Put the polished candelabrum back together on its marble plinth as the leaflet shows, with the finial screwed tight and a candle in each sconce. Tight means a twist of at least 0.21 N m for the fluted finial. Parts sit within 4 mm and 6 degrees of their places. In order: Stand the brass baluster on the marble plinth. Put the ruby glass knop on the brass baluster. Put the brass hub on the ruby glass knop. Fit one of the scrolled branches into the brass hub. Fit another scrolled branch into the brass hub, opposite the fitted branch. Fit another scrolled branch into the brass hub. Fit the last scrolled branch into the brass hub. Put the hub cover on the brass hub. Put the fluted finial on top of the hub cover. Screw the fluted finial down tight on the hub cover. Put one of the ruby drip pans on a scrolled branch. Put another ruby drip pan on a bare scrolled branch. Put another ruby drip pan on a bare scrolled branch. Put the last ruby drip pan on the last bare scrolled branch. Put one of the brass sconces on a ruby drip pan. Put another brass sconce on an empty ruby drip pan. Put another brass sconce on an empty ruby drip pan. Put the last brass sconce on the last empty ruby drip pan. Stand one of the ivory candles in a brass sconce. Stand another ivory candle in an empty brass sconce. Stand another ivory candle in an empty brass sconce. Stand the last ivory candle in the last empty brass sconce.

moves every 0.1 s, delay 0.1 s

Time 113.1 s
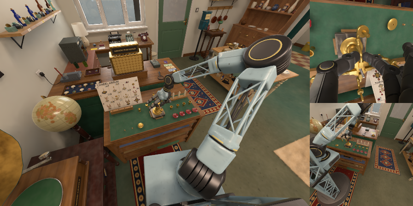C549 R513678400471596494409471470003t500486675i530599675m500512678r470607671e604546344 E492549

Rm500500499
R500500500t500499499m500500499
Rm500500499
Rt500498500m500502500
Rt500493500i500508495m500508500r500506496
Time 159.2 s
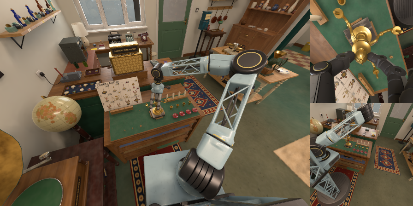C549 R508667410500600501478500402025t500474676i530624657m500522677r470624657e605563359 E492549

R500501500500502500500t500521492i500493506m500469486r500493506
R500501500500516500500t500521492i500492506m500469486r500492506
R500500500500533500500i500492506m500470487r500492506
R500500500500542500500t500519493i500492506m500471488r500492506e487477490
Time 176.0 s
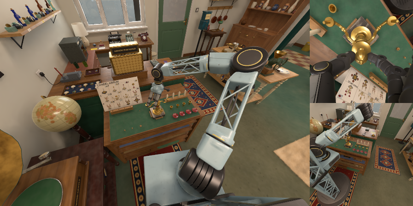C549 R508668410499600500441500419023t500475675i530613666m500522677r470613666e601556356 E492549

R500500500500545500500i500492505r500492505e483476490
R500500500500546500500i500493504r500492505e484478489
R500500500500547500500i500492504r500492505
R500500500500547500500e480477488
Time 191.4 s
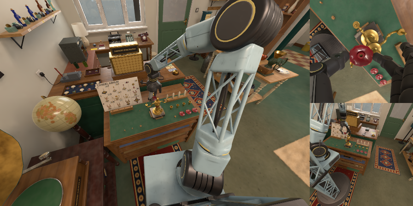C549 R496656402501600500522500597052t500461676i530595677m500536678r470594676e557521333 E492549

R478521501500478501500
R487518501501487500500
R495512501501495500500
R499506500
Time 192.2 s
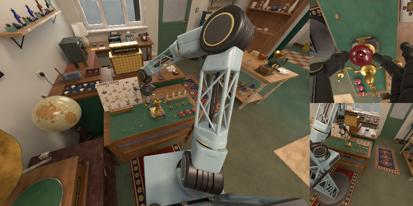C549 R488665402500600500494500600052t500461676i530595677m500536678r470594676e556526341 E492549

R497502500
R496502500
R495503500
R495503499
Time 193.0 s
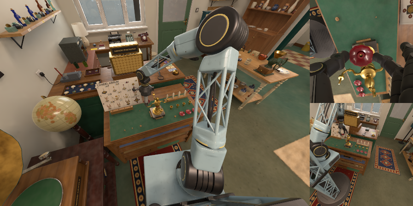C549 R484666402501600500495500600052t500461676i530595677m500536678r470594676e553528343 E492549

R500506499
R500506499
R500506500
R500506500
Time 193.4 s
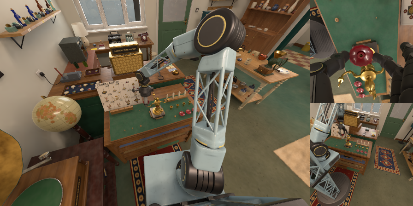C549 R484668402501600500495500600052t500461676i530595677m500536678r470594676e552529344 E492549

R500507500
R499506500
R499506500e503502502
R500506500
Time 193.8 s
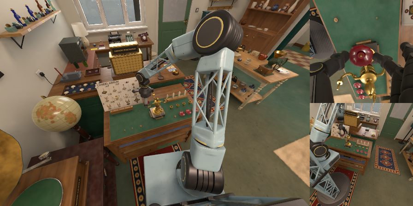C549 R483671402501600500495500600052t500461676i530595677m500536678r470594676e552530345 E492549

R501506501
R500506501
R499506500
R500505500
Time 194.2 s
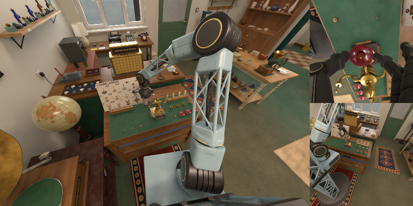C549 R483673402501600500495500600052t500461676i530595677m500536678r470594676e552531347 E492549

R500503500
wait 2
Rt500505499m500492498
R500501500t500501500m500500501
Rt500499500m500501500
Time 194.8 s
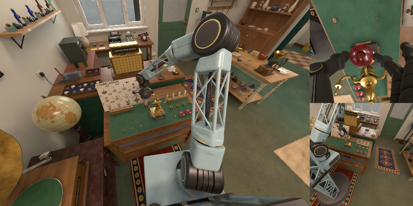C549 R483674402501600500495500600053t500460676i530595677m500537678r470594676e552531347 E492549

hold
Rt500499500m500500499
Rt500499500m500501500
Rt500495500i500502499m500505500r500502499
Rt500491500i500515491m500509500r500515492
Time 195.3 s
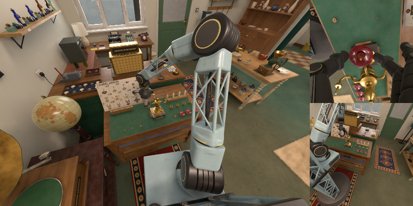C549 R483674402501600500495500600057t500459676i530595677m500538678r470594676e552531347 E492549

Rt500493500i500519489m500507500r500520489
Rt500497500i500519488r500517490
R500499500i500516489m500501500r500514491
R500491500i500511492r500511492
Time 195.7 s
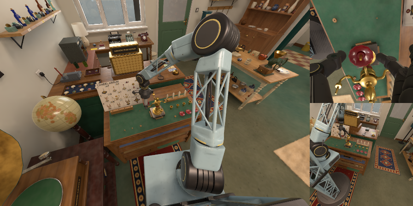C549 R483674402501600500495500600070t500452676i530615665m500545678r470614666e552531347 E492549

R503481500500501500500i500507494r500508493
R514472500500510500500r500504496
R528468501500521500500i500503498r500503497
R541470501500531500500i500504496e513476463
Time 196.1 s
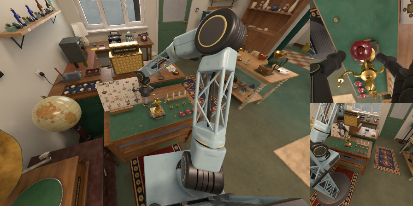C549 R487664402501600500505500600070t500452676i530622660m500545678r470620661e554524338 E492549

R548475501500536500500i500502498
R551481501500538500500r500505496
R551485501499538500500
R550489502499538500500r500502498
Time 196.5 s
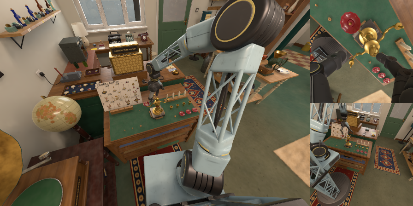C549 R507654403500600500555499584070t500452676i530625657m500545678r470624658e558516323 E492549

R551494502499538500500
R551499501500538499500e506493483
R551503501500538499500
R551512502500538500500
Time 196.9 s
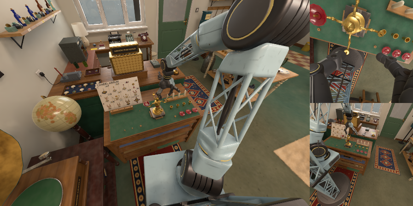C549 R529651403500600500592500540070t500452676i530625657m500545678r470624657e561513316 E492549

R549523502500537500500
R546534501500535499500
R543542502500532499500
R537548501500528499500
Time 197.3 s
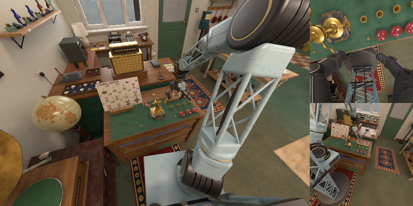C549 R550662404499600500599501487070t500452676i530625657m500545678r470624657e564516322 E492549

R533552501500524499500e512517529
R530554501501522499500e512519531
R529555501501521499500e510522532
R526554501501519499500e507523533
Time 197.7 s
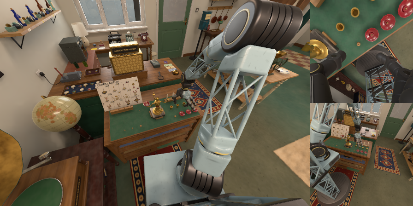C549 R564684404499600499588500452070t500452676i530625657m500545678r470624657e570525337 E492549

R522550500501517499500e505523531
R515539500501512499500
R508527501501506499500
R503514501
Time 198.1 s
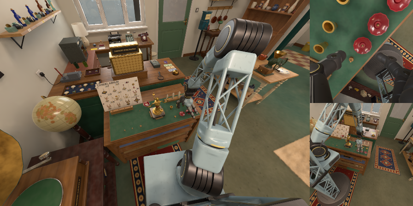C549 R572703404499600499575500434070t500452676i530625657m500545678r470624657e572535348 E492549

hold
R500501500500500500500
hold
hold
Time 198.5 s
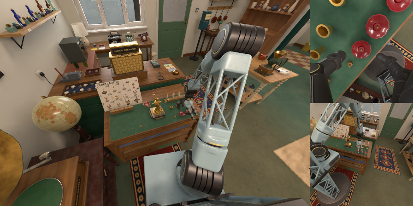C549 R573705405500600500574500433070t500452676i530625657m500545678r470624657e572535349 E492549

R499506499
R499512498
R499519497
R500522498
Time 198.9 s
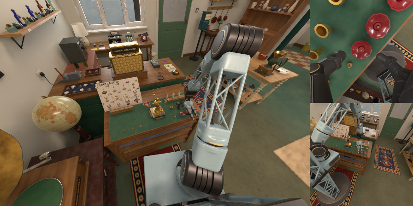C549 R573708404500600500574500433070t500452676i530625657m500545678r470624657e572538352 E492549

R500520499
R500515500
R500508499
R500503500
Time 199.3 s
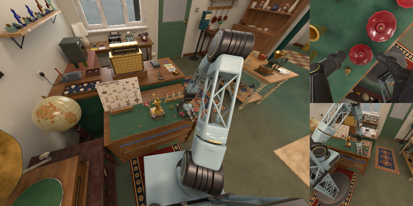C549 R572715404500600500575500433070t500452676i530625657m500545678r470624657e572542356 E492549

hold
Rt500502500m500498500
Rt500505500m500495500
Rt500509500m500492500
Rt500505500m500495500
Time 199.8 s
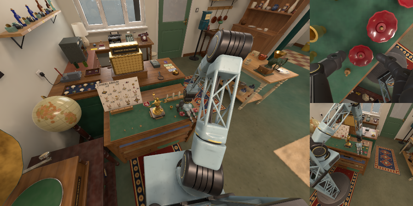C549 R572715404500600500575500433065t500455676i530625657m500543678r470624657e572542356 E492549

Rt500505500m500495500
Rt500501500m500499500
Rt500504499i500499501m500495499r500499501
Rt500507499i500494505m500490498r500494505
Rt500510498i500493506m500485497r500493506
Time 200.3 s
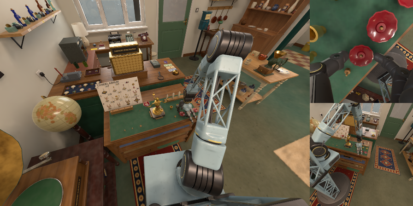C549 R572715404500600500575500433054t500460676i530623658m500537678r470623659e572542356 E492549

Ri500492506r500492506
R500500500t500511498i500492506m500485497r500492506
R500496500i500492506r500492506
R500490499i500492505r500492505
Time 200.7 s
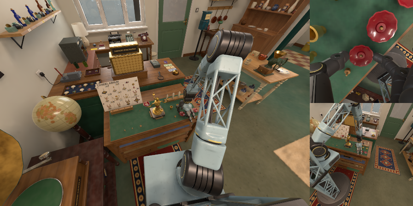C549 R572714404500600500575500433052t500461676i530613666m500536678r470613666e572541355 E492549

R500483499t500510498i500492505r500492505
R500479500i500492505r500492505e501484482
R500482501i500492505r500492505e501486483
R500487500i500492504r500492504e501489487
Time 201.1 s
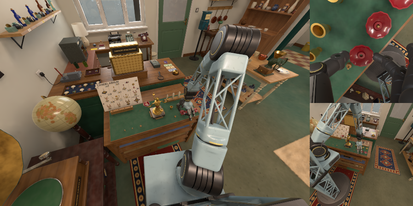C549 R572706404500600500574500433052t500461676i530603672m500536678r470603673e571536350 E492549

Re500493492
R500499500i500496502r500496502
Ri500496502r500496501
hold
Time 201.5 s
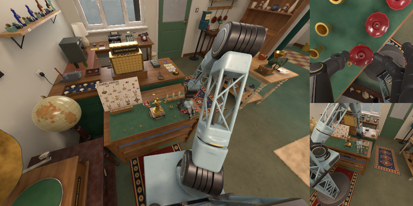C549 R572704404500600500575500433052t500461676i530597676m500536678r470596676e571535348 E492549

R500500500
R498494503500498500500
R494487508500497500500
R490476515500495500500
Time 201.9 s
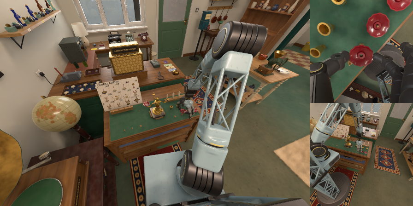C549 R571702405500600500576500435052t500461676i530595677m500536678r470594676e571534347 E492549

R485466520500493500500
R481459524500491500500e494484482
R477457526500489500500e494486484
R473459527500488500500e492489487
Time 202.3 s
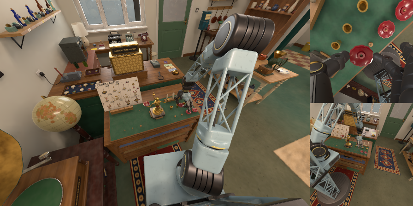C549 R564685415500600500584500445052t500461676i530595677m500536678r470594676e568528341 E492549

R467462527500488500500e490492491
R462466526500489500500
R458471525499488501500
R452477523499487501500
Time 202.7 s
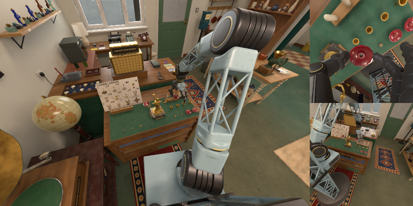C549 R548670426500600500592500461052t500461676i530595677m500536678r470594676e562526340 E492549

R449482520500487500500
R446486517500487500500
R445488514500487501500e485505508
R445491508500486501500e486505507
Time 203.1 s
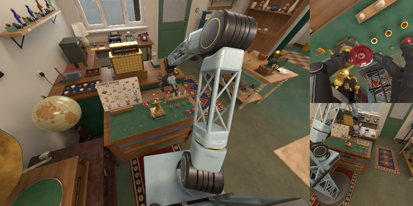C549 R526663433500600499598500479052t500461676i530595677m500536678r470594676e555528344 E492549

R445494502500485501500e484503506
R447500495500484500500e484503505
R455505492501486500500
R471511492501491501500
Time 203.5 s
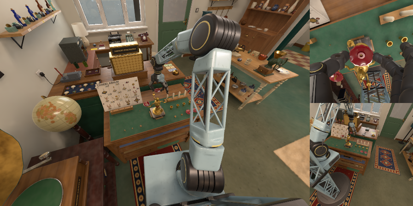C549 R504662432501600499600499502052t500461676i530595677m500536678r470594676e548531347 E492549

R485512495500495501500
R495510498
hold
hold
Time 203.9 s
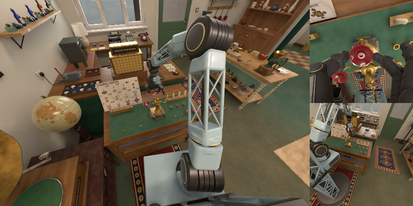C549 R500665431500600499600500506052t500461676i530595677m500536678r470594676e546532348 E492549

hold
R500501501
R500502503
R500502504
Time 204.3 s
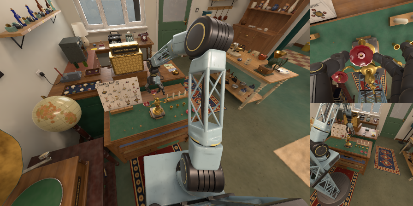C549 R500665432500600499600500506052t500461676i530595677m500536678r470594676e546532349 E492549

R500503505
R500502505
R500502505
R500503505
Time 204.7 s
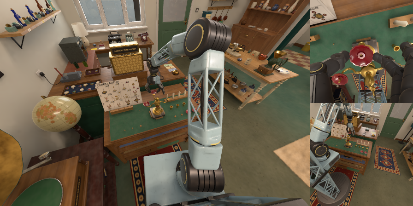C549 R499666434500600499600500506052t500461676i530595677m500536678r470594676e546534350 E492549

R500504504
R500505503
R500505502
R500506501
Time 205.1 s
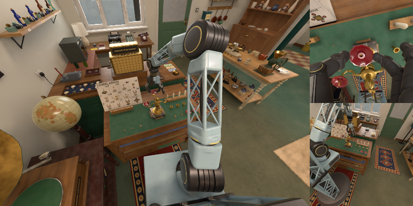C549 R499667435500600499600500506052t500461676i530595677m500536678r470594676e546535352 E492549

R500506500
R501506500
R500506500
R500507500
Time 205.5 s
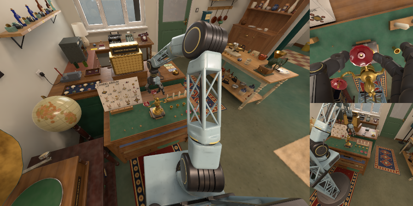C549 R500670435500600499600500506052t500461676i530595677m500536678r470594676e545536353 E492549

R500507500
R501506500
R501506500
R500506500
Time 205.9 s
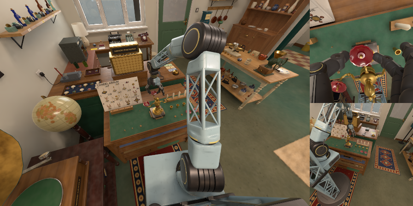C549 R500672436500600499600500506052t500461676i530595677m500536678r470594676e545537354 E492549

R500507500
R501506500
R501504500
hold
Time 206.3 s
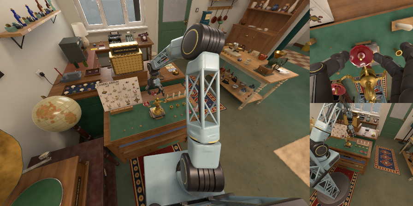C549 R500674436500600499600500506052t500461676i530595677m500536678r470594676e545537354 E492549

hold
R500501500t500505499m500492498
Rt500499500m500499500
Rm500501500
hold
Rt500499500m500501500
Ri500502499m500501500r500502499
Rt500495500i500506497m500505500r500506498
Rt500491500i500517491m500508500r500517491
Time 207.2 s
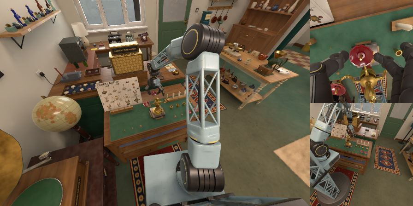C549 R500674436500600499600500506058t500458676i530596676m500539678r470596675e545537354 E492549

Rt500493500i500517490m500506500r500520489
Rt500496500i500516489r500519488
R500498500t500499500i500513490r500513490
R500490500i500511491r500508493
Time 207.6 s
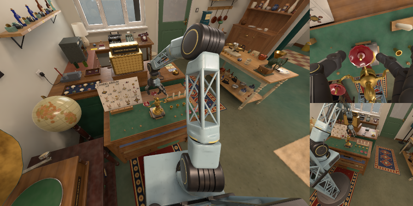C549 R500674435500600499600500506070t500452676i530617663m500545678r470619662e545537354 E492549

R505482501500502500500e506491490
R522480505500507500500i500504497r500503497e513489489
R540484508500511500500e518490489
R554495507500514500500i500501499r500501499e521492491
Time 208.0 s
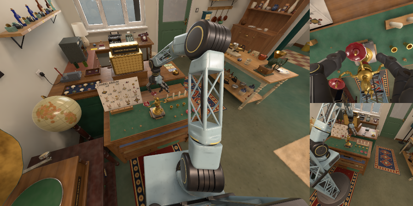C549 R509666438500600500600500497070t500452676i530625657m500545678r470624658e549534350 E492549

R558508502500515500500e521495493
R559517495500514500500e521496493
R557522489500512500500e521496493
R555526483500510500500e520497493
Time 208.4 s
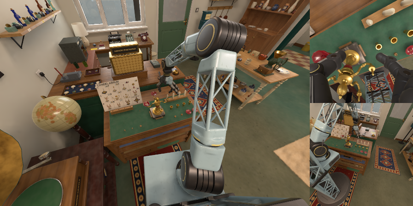C549 R533671436499600500597501477070t500452676i530624657m500545678r470624657e559532348 E492549

R553528481500509499500e519498494
R552529479500509499500e519499495
R551529479500509500500e520499496
R551529478500509500500e520501497
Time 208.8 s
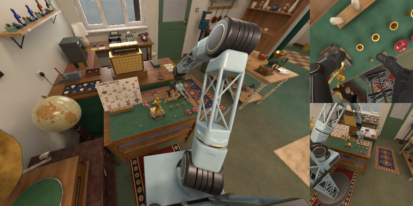C549 R555683427499600500593501464070t500452676i530625657m500545678r470624657e567533347 E492549

R551528478500509499500e521502497
R551527477500511499500
R551527476500513499500
R549526476500516500500
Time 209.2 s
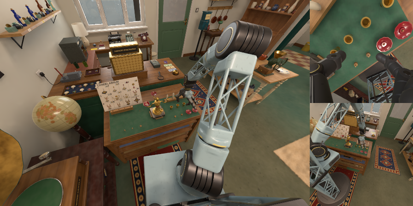C549 R577695418500600500586500449070t500452676i530625657m500545678r470624657e577535347 E492549

R543524478501518500500
R529522484501513499500
R514519492500507499500
R504512497
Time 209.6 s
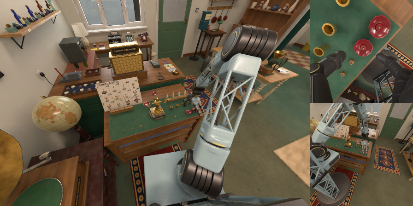C549 R590704411499600500575501434070t500452676i530625657m500545678r470624657e582538349 E492549

hold
hold
hold
R500506500e502501500
